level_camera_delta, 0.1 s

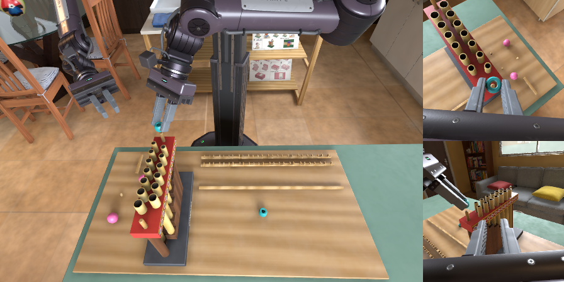R -283 374 439, 61 17 -78, -79 0 -62, 20. L -145 382 389, -37 82 -43, -76 0 65, 23. Base. Camera 662, -4 76 65, 100 5 0

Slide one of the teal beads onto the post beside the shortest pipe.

R500500500 L499503500498500501494 B500500500
